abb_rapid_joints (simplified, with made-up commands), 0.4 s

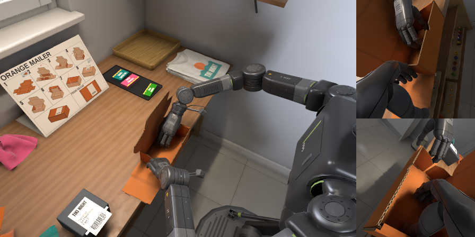R joints 73 23 -92 64 112 -51 -68, 535 -43 18, 9 1 -100, -5 100 1, 61, tips 15 9 125, 22 84 125, 4 86 125, -12 86 122, -26 82 111. L joints 58 51 -79 108 48 -45 17, 469 149 37, 14 5 -99, -69 72 -6, 71, tips 15 -4 124, 21 -89 125, 4 -90 125, -12 -90 121, -28 -92 108. Torso joints 346. Base. Camera 272 552 856, 25 -64 -73, -88 -47 10
T_ROB_R: MoveAbsJ [73.2,22.9,-91.9,63.7,112.0,-50.8,-67.5], v10, fine, tool0;
T_ROB_R: g_MoveTo 60.8;
T_ROB_R: Set_thumb [14.9,9.1,124.7];
T_ROB_R: Set_index [21.7,84.3,125.3];
T_ROB_R: Set_middle [4.2,85.5,125.1];
T_ROB_R: Set_ring [-12.3,86.1,121.6];
T_ROB_R: Set_little [-26.1,82.2,111.0];
T_ROB_L: MoveAbsJ [58.5,51.0,-79.1,108.3,48.0,-44.8,16.9], v10, fine, tool0;
T_ROB_L: g_MoveTo 70.6;
T_ROB_L: Set_thumb [15.4,-3.7,124.3];
T_ROB_L: Set_index [21.2,-89.0,125.3];
T_ROB_L: Set_middle [3.7,-89.7,125.5];
T_ROB_L: Set_ring [-12.4,-90.4,121.1];
T_ROB_L: Set_little [-28.0,-91.9,107.8];
Set_torso [345.9];
Set_base [0.0,0.0,0.0];

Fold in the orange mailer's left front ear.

T_ROB_R: MoveAbsJ [72.6,22.7,-92.2,63.2,111.8,-50.8,-68.1], v20, fine, tool0;
T_ROB_R: g_MoveTo 59.3;
T_ROB_R: Set_thumb [15.9,10.1,124.7];
T_ROB_R: Set_index [21.7,83.3,125.3];
T_ROB_R: Set_middle [4.2,85.5,125.0];
T_ROB_R: Set_ring [-12.1,86.4,121.6];
T_ROB_R: Set_little [-27.1,88.2,109.0];
T_ROB_L: MoveAbsJ [64.4,43.0,-81.0,101.7,65.2,-50.7,5.5], v150, fine, tool0;
T_ROB_L: g_MoveTo 71.4;
T_ROB_L: Set_index [21.2,-89.1,125.0];
T_ROB_L: Set_middle [4.3,-90.1,125.2];
